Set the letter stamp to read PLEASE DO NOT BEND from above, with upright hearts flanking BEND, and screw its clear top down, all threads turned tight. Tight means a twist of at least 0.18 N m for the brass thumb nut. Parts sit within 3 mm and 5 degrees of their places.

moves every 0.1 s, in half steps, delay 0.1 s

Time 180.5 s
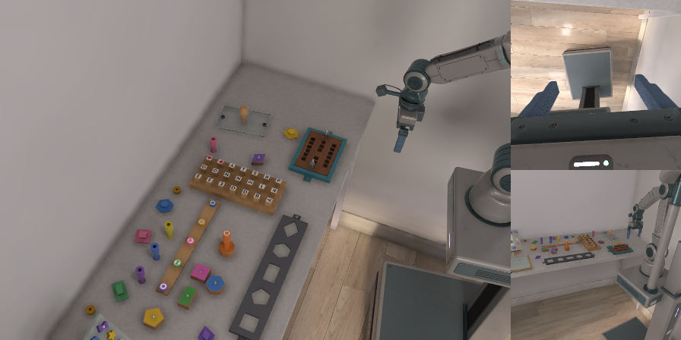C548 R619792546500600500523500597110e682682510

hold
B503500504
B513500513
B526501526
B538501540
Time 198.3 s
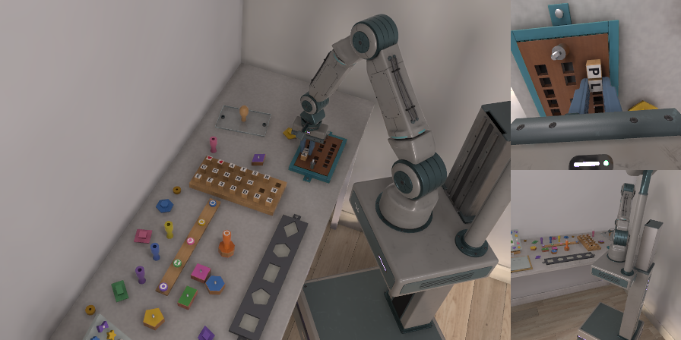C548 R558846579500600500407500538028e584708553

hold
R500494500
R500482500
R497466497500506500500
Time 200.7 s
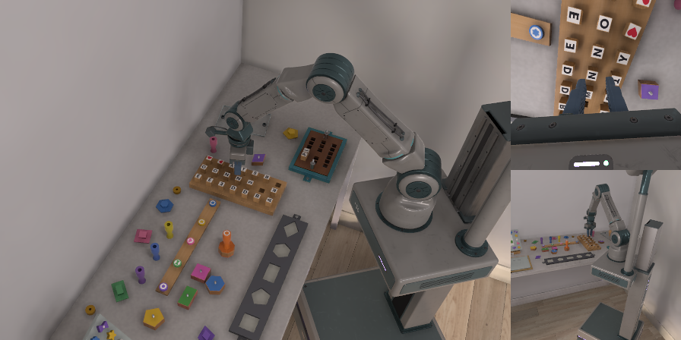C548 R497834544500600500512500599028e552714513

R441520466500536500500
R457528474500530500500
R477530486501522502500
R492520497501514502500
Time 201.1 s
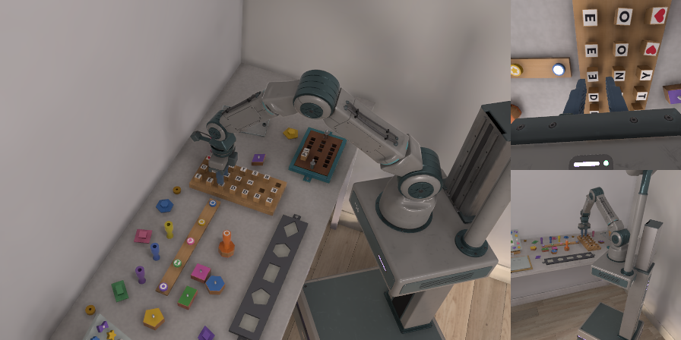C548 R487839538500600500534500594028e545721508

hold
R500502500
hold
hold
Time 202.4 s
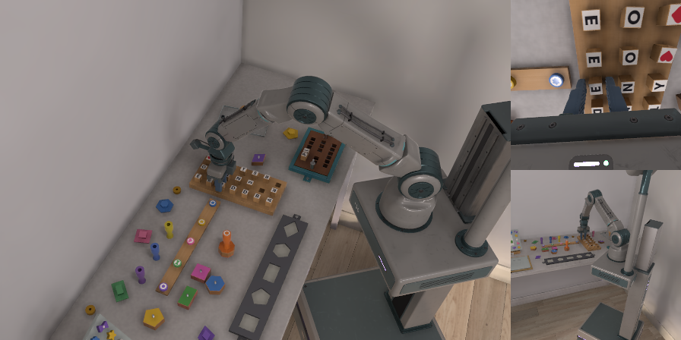C548 R487846538500600500534500594028e542725509

hold
hold
hold
R502494499
R500482500
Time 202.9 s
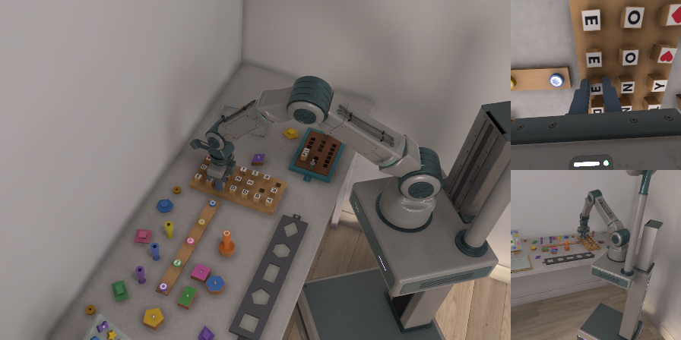C548 R487845538500600500534500594018e542725509

R500460500500506500500
R500438500500518500500
R515432509500530500500
R537444522500536500500
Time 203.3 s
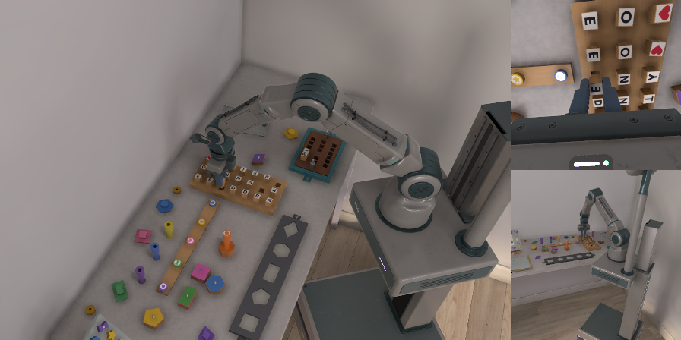C548 R487836538500600500542500591018e547718507

R556464536500538500500
R565482543500540500500
R570494545499540498500
R571498547499540498500
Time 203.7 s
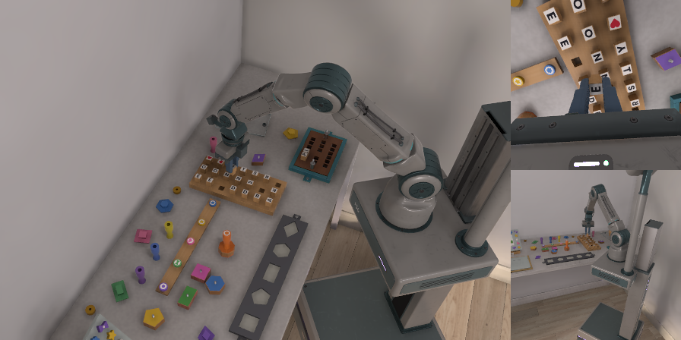C548 R499830546500600500566500575018e553711508

R571500547500540500500
R572500544502540499500
R570500545502538499500
R570500545500538500500e516488513
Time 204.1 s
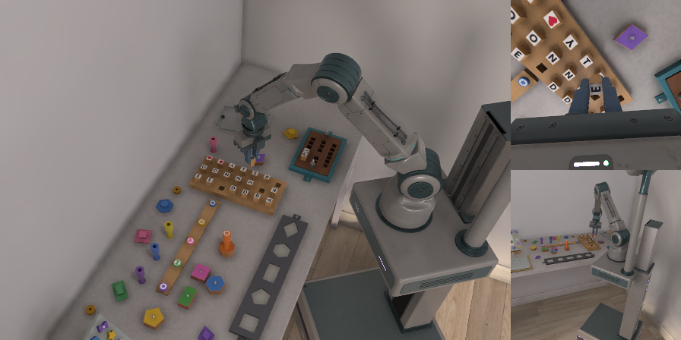C548 R514829555500600500585500553018e558708512

R571500547500540500500
R570498545500540500500
R570498545500540500500
R570500545500538500500
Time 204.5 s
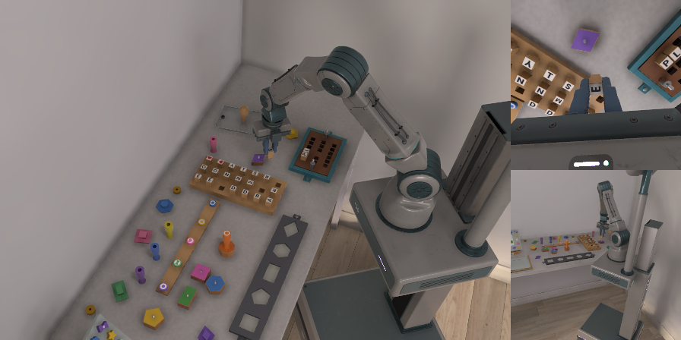C548 R529829565500600500596500527018e561705516

R572500544501538497500
R572500544501540497500
R570500545500540500500
R570502545500540500500
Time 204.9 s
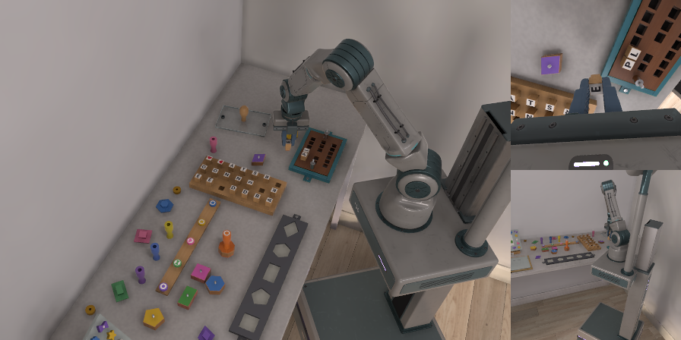C548 R546830575500600500600500494018e564704521

R568508544500538500500
R563520539500538500500
R549528530500532500500
R527528517502522499500
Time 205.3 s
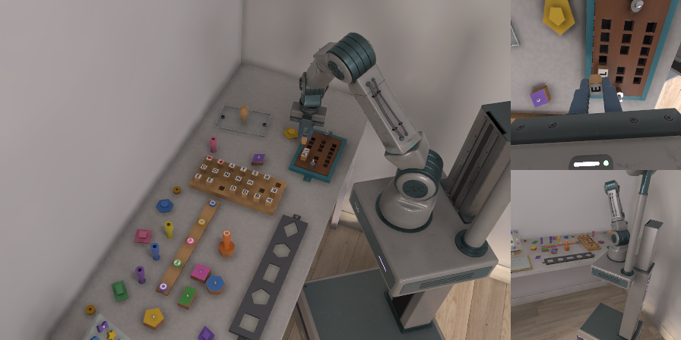C548 R559833584500600500595500468018e565706529

R509522505502512499500
R500510500500506500500
R500502500
R500500500
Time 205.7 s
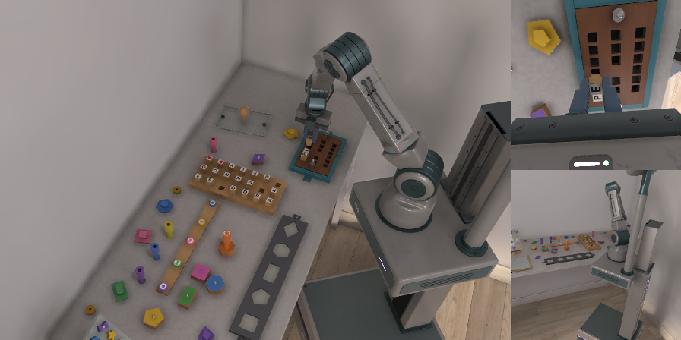C548 R560836584500600500593500462018e564708531

hold
R499504498
R499514498
R499524498
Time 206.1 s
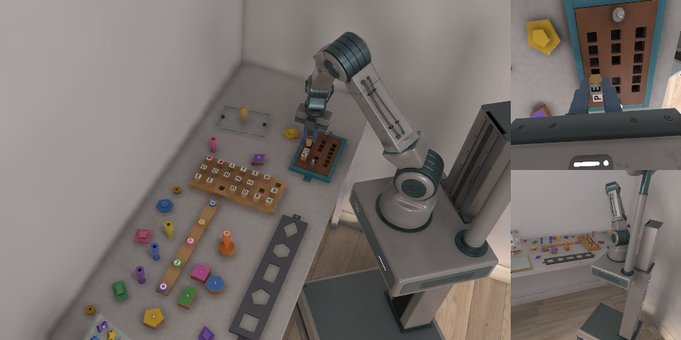C548 R560837584500600500593500462018e564709531

R499532498
R499532498
R500528500
R498522501
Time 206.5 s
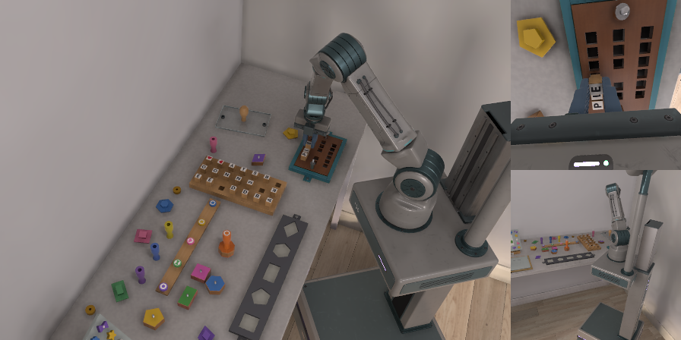C548 R560844584500600500593500462018e562712535

R500518500
R500512500
hold
hold
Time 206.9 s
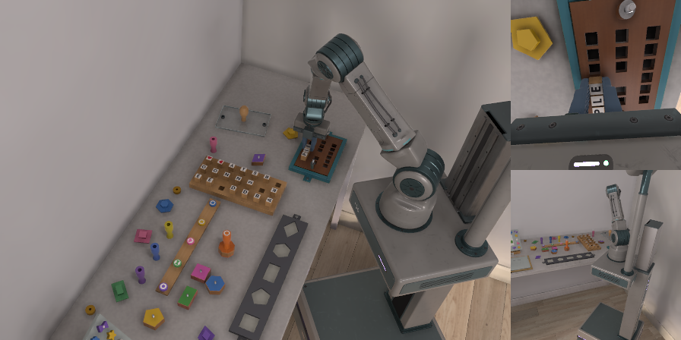C548 R560846584500600500593500462018e561714537

R500500500
hold
R500500500500500500510
hold
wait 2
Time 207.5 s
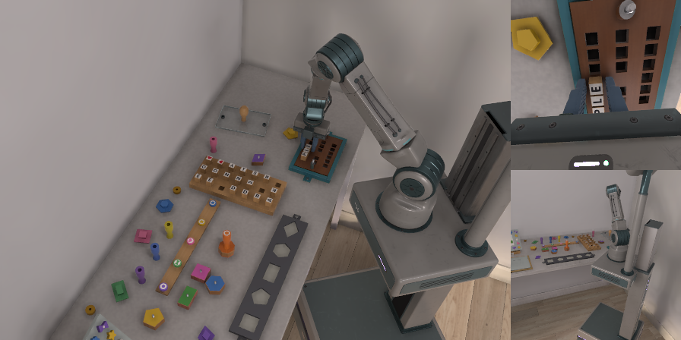C548 R560846584500600500593500462028e561714537

R500494500
R500484500
R497464493
R491444482
R478442462
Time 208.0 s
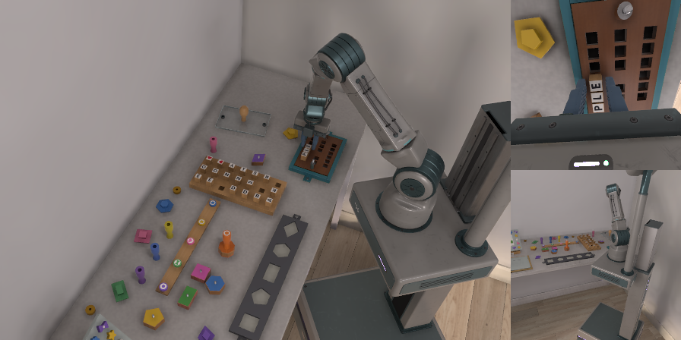C548 R560841583500600500593500462028e563709531

R464460433
R451480412
R446492405500500500500
R445498404
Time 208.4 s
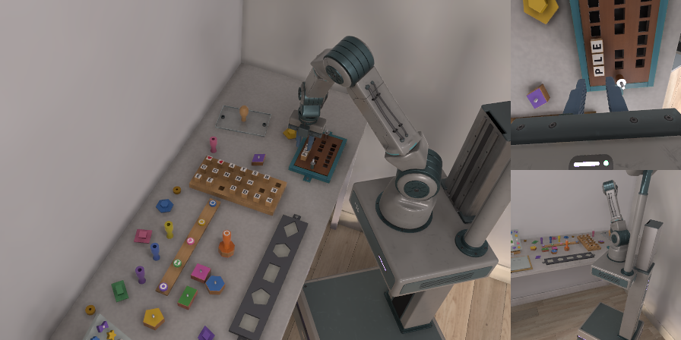C548 R551834568500600500593500462028e563704516

R445500404
R445500404
R446500405
R446500405
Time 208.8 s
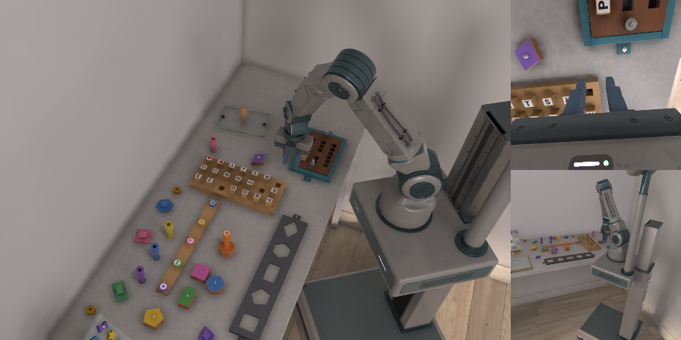C548 R540834548500600500593500462028e562703502

R445502404
R450510410
R458520424500502500500
R470528448
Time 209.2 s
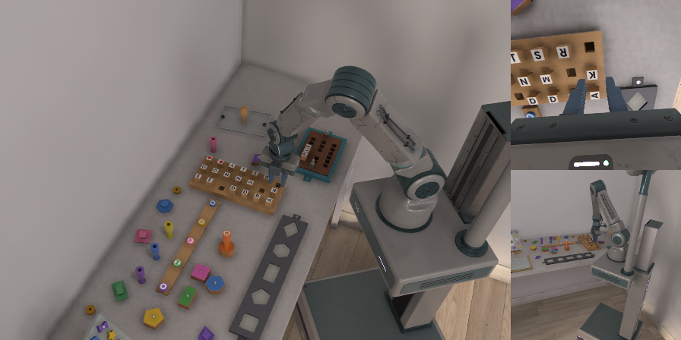C548 R529835529500600500593500462028e560705489

R484528472e481520484
R495520493e486514497
R500510500e493506503
Re499500503
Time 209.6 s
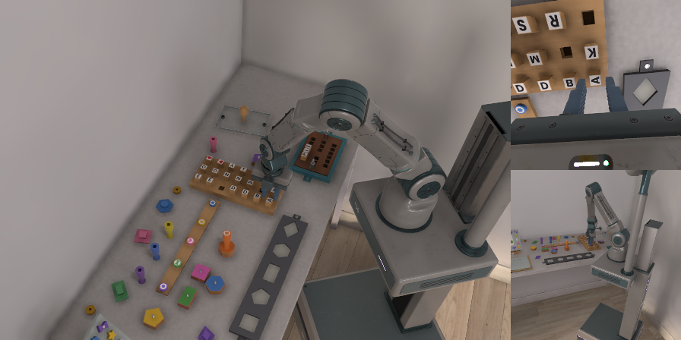C548 R526840523500600500592500461028e557708487

hold
hold
R500512500
R500524500
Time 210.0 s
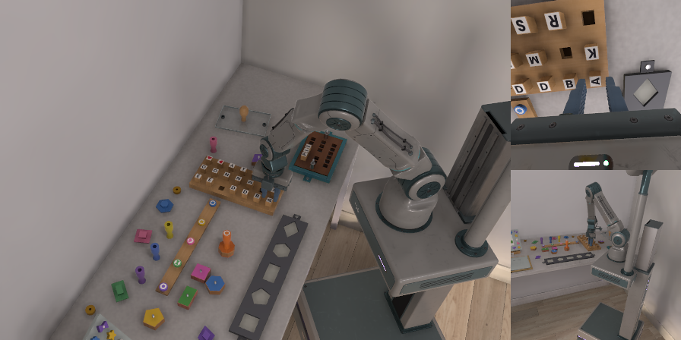C548 R526841523500600500592500461028e557708487

R501528502
R501524502
R500514500
hold
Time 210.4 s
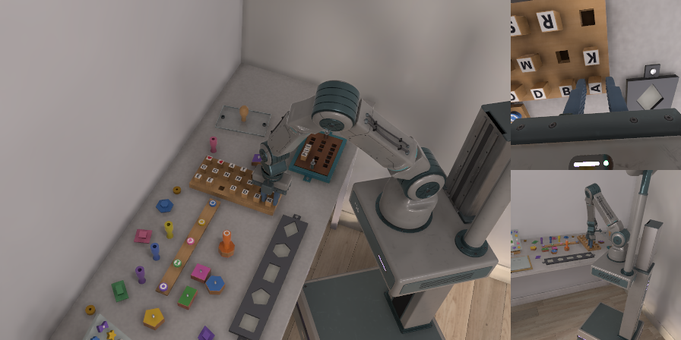C548 R526846524500600500592500461028e553711489

hold
hold
R500500500500500500472
hold
hold
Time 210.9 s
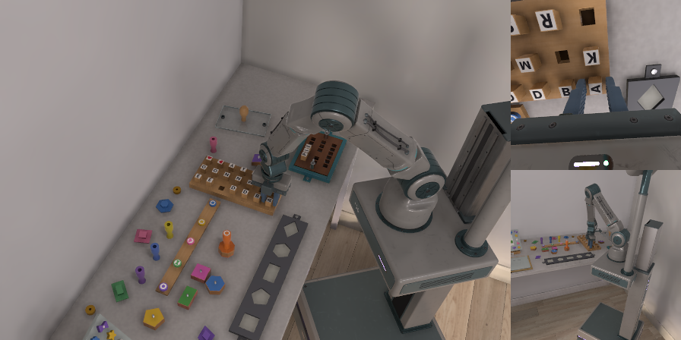C548 R526846523500600500592500461018e553711489

hold
R500494500
R500484500
R501464502
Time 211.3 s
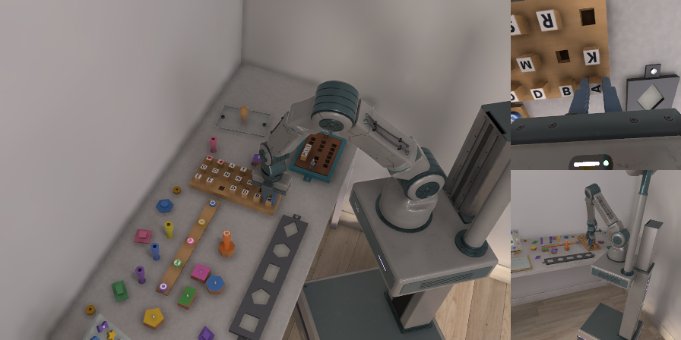C548 R526844523500600500592500461018e554710489

R503442501
R509432518
R526440548
R542460576
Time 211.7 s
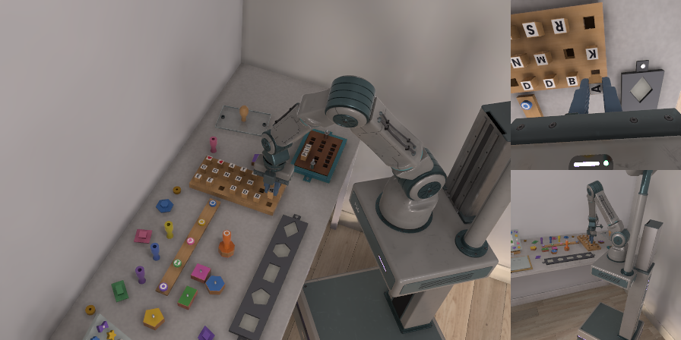C548 R530831530500600500592500461018e563703488

R550482590
R551496594
R552500595
R552500595500498500500
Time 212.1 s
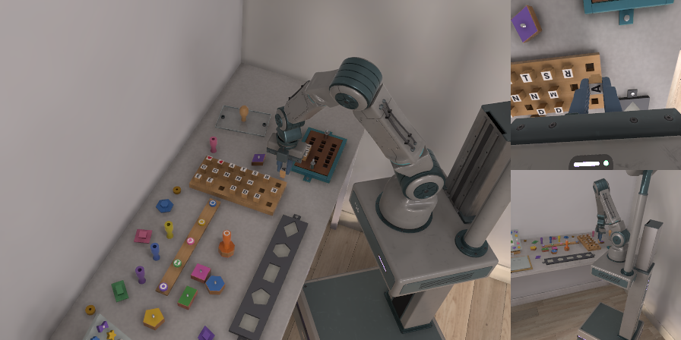C548 R539830547500600500592500461018e564701501

R552500595
R551500594
R551500594
R552500595
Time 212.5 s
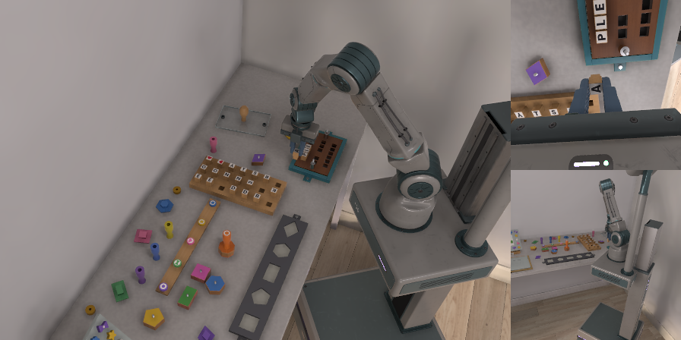C548 R550830567500600500593500462018e565702515

R554502595
R548510586
R540522572
R527530550500500500500
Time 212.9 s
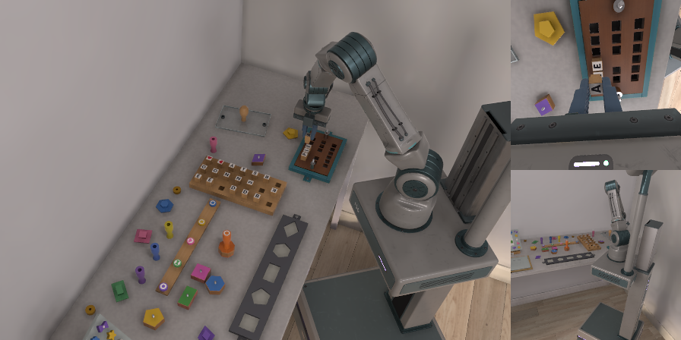C548 R560832585500600500593500462018e566706529

R514530523
R505520507e490514513
hold
hold
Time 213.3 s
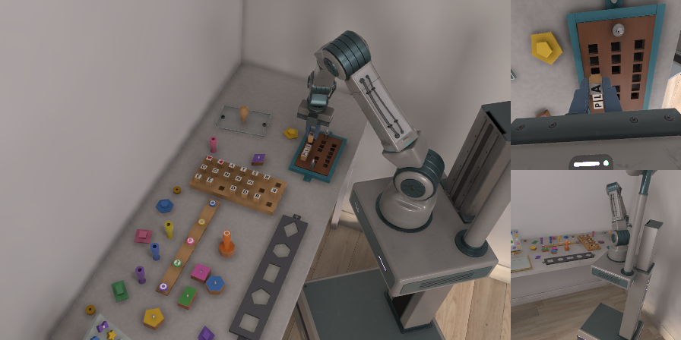C548 R562836588500600500593500462018e564709534

R500500500
hold
R499506498
R499514498
R500522500
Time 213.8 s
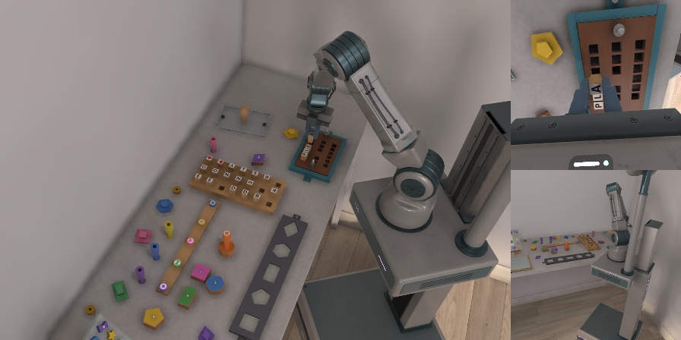C548 R562837588500600500593500462018e564710534

R500530500
R500532500
R500528500
R500522500
